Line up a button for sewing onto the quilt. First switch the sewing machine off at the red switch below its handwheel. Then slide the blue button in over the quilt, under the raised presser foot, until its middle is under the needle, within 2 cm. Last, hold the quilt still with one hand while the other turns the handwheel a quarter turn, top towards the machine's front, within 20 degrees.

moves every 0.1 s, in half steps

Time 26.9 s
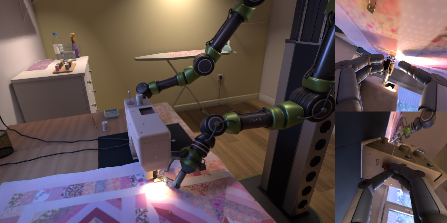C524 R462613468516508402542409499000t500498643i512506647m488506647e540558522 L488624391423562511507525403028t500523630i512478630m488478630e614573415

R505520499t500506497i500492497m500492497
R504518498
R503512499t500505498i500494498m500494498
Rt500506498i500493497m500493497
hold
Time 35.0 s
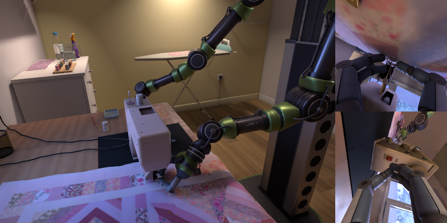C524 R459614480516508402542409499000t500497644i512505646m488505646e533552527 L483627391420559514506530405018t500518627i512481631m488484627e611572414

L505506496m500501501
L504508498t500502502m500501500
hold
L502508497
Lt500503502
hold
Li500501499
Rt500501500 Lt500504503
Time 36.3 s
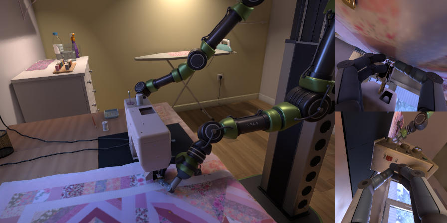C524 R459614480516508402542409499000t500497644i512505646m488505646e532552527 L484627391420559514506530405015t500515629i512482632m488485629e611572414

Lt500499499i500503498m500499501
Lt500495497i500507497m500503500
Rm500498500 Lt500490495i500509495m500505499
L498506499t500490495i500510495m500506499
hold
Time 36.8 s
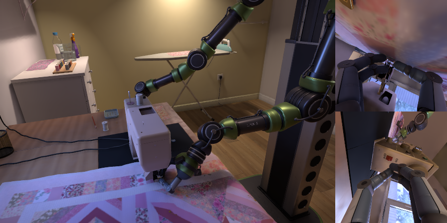C524 R459614480516508402542409499000t500497644i512505646m488505646e532552527 L484628391420559514506530405011t500513627i512482631m488489627e611572414

hold
Rt500501500m500499499 L498502499
L498498499i500510496m500501501
L497496501
L497492501
L497490501
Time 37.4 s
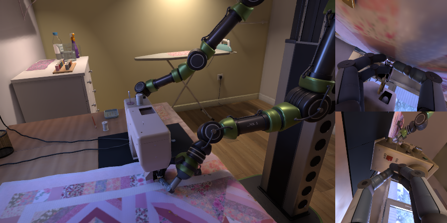C524 R459614480516508402541409499000t500497644i512505646m488505646e533552527 L484628391421559514506530405009t500512627i512482631m488491626e611572414

L497490501t500494498i500509496m500500502
L497490501
Lm500499502
Lt500496499i500508497m500498502
Lt500497499i500507497m500497502
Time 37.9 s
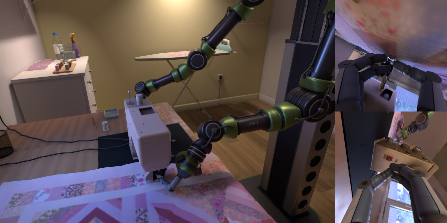C524 R459614480516508402542409499000t500497644i512505646m488505646e533552527 L484626391421559514506530405008t500512628i512484631m488491627e611572414

Lt500498500i500504499m500496503
hold
Lm500497502
Lt500498499m500498501
Lt500499500i500501500m500499501
L497498501t500501500i500499500m500501500
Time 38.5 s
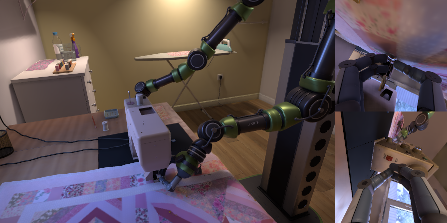C524 R459614480516508402542409499000t500497644i512505646m488505646e533552527 L484626391421559514506530405009t500513629i512485630m488489628e611572414

L499498502t500502500i500498500m500499500
L502496504t500503500i500497500m500497500
L504494505495498501500t500504500i500496500m500495501
L506494506486496503500t500510500i500491500m500488502
L506496506476492502500t500516500i500486501m500483502
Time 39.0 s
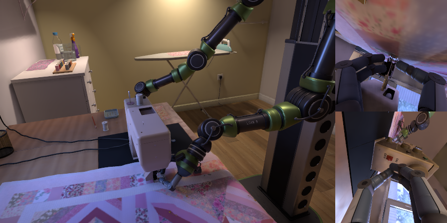C524 R459614480516508402541409499000t500497644i512505646m488505646e533552527 L484626391420559511507526404024t500521629i512478630m488482629e612572414

L503496507467490504500t500514501i500489500m500485502
L500496507465490504500
L498496508465490504500
L497496505472492504500
L497496505479494504500
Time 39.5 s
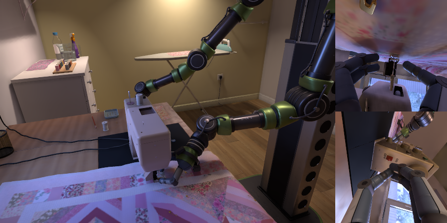C524 R459614480516508402541409499000t500497644i512505646m488505646e533552527 L484625392419558493513506401045t500532630i512469630m488470630e611572416

L499498502486496503500m500499500
hold
hold
hold
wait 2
L498498499
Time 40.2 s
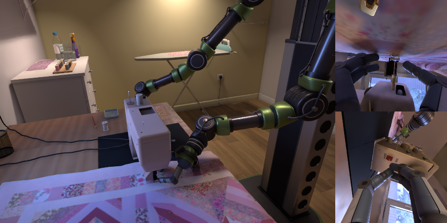C524 R459614480516508402541409499000t500497644i512505646m488505646e533552527 L483625392418556488514500401046t500532630i512469630m488469630e611572416

L497498498
L492498498
L490500497
L490500497
L490498497
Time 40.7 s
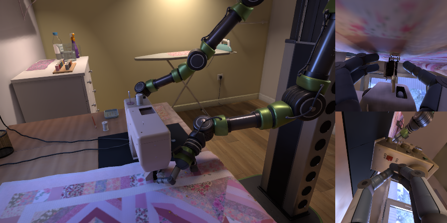C524 R459614480516508402541409499000t500497644i512505646m488505646e533552527 L481625392418556488514500401046t500532630i512469630m488469630e609572416

L490498497
L490498497
L492498498
L495498497
hold
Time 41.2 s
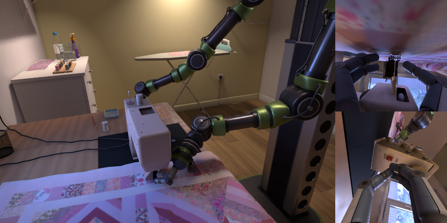C524 R459614480516508402541409499000t500497644i512505646m488505646e533552527 L479625391418556488514500401046t500532630i512469630m488469630e606571416

hold
hold
Lt500495500i500505500m500505500
Lt500488500i500512500m500512500
L500498500t500488500i500512500
Lt500497500i500502500m500501500
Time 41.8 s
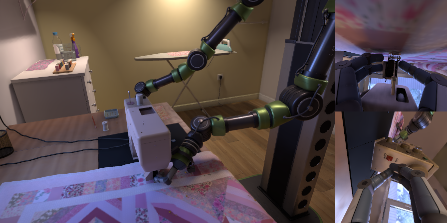C524 R459614480516508402541409499000t500497644i512505646m488505646e533552527 L479625391418556488514500401028t500523630i512478631m488478630e606571416

Lt500497498i500501499m500501499
Lt500492494i500504497m500505497
Lt500486492i500509496m500510496
L503500499t500489494
Lt500489495i500507498m500510496
Lt500489495m500512496
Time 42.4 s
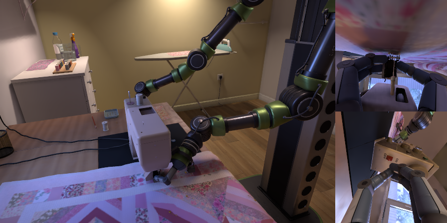C524 R459614480516508402541409499000t500497644i512505646m488505646e533552527 L479625391418556488514500401019t500518627i512485627m488479629e606571416

Li500503500
Lt500488495
Li500504499m500513495
Lt500488494i500504499
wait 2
L502498501t500489495i500503500m500512495
L502496501
L502494501i500503499
L499492502t500490495
L499488502i500502499
Lm500511495
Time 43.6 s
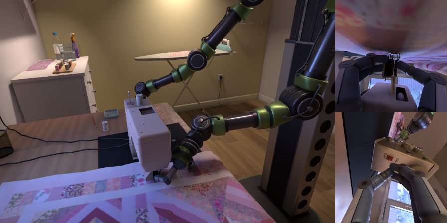C524 R459614480516508402541409499000t500497644i512505646m488505646e533552527 L479625391418557488514499401019t500518628i512486628m488479630e606571416

L499486502t500491496
L499488502i500501500
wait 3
Lt500490495m500512494
L499490502t500488493i500503499m500513493
L497488501m500514493
L497486501t500487493i500504499m500515493
L497484501
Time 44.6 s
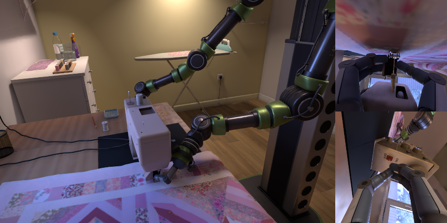C524 R459614480516508402541409499000t500497644i512505646m488505646e533552527 L480624391418557488514500401018t500518628i512486628m488479631e607572416

L497480501
L496480500
L496480500
hold
hold
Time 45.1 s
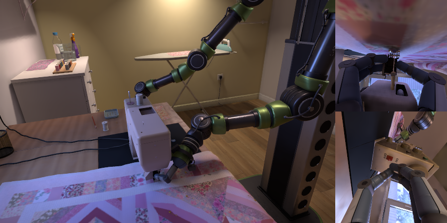C524 R459614480516508402541409499000t500497644i512505646m488505646e533552527 L480623391419557488514500401018t500518628i512486628m488479631e607572416

hold
L495484501500500504500
L495482501499500509500m500515491
L495480501498500511500
L495478501497500512500
L495478501497498512500
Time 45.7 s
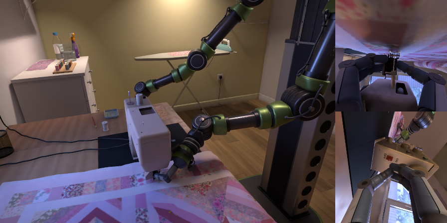C524 R459614480516508402541409499000t500497644i512505646m488505646e533552527 L480623391417554488514499401018t500518628i512486628m488479631e608572416

L495478501497498512500
L495480501498500511500
L493480500
hold
hold
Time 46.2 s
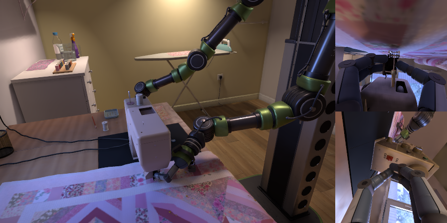C524 R459614480516508402541409499000t500497644i512505646m488505646e533552527 L480622391414550487514498401018t500518628i512485628m488479631e609572416

L493478500i500506497m500513494
L493476500
L493474500
hold
Rt500499500
Rt500499500 L493474500
Rt500499500 L495478501
Rt500501500 L495484501
L496488502
L499492502
